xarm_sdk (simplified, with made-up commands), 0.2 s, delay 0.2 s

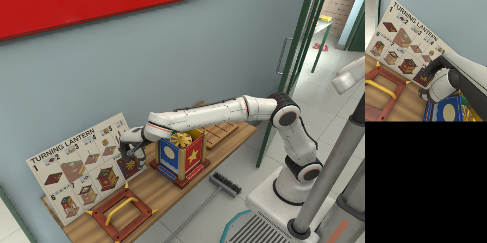R 507 552 189, 3 -1 -100, 99 10 3, 40, tips 21 36 176, 34 97 178, 9 97 178, -14 57 94, -30 55 84. Base. Camera -145 899 948, 58 -54 -61, -66 -75 3
arm.set_servo_cartesian([506.6, 552.4, 189.0, 178.3, 0.5, 95.5])
arm.set_gripper_position(249)
arm.move_thumb(20.9, 35.8, 176.4)
arm.move_index(33.8, 97.3, 177.8)
arm.move_middle(8.9, 96.8, 177.5)
arm.move_ring(-14.2, 56.7, 93.6)
arm.move_little(-30.0, 55.4, 84.4)
base.move(0.0, 0.0, 0.0)

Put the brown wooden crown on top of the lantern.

arm.set_servo_cartesian([471.8, 625.5, 137.2, 179.3, 0.1, 96.0])
arm.move_thumb(21.1, 36.5, 176.4)
arm.move_ring(-14.3, 56.8, 93.9)
arm.move_little(-30.3, 55.5, 83.8)
base.move(0.1, 0.1, 0.0)
